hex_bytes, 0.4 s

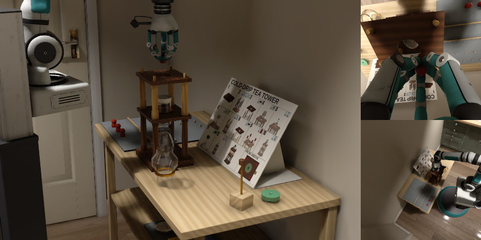R -61 335 1734, 0 100 1, 62 -1 79, 14, tips 0 -14 146, 15 -5 145, 9 13 146, -9 13 146, -14 -4 146. Base. Camera 715, 0 31 95, 100 0 0

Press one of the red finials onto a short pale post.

3F07C082981080693EFFF80080080080080F7FF7F37FF7F280080080080D7F27F3800800800
